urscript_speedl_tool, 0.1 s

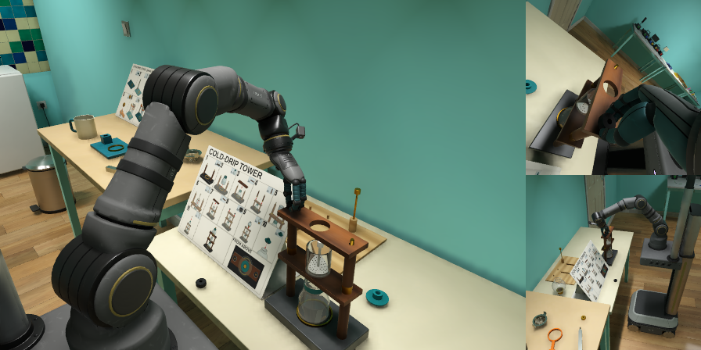R 61 416 712, 1 100 0, 37 0 -93, 19, tips 10 22 104, 18 55 105, 3 54 105. Base. Camera 708, -1 44 90, 100 1 0

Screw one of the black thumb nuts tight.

speedl(in_tool([0.008, -0.002, 0.001, 0.00, 0.01, 0.82]), a=5)
rq_move(241)
set_thumb([0.000, 0.000, 0.000])
set_index([0.000, 0.000, 0.000])
set_middle([0.000, 0.000, 0.000])
set_base([0.000, 0.000, 0.00])
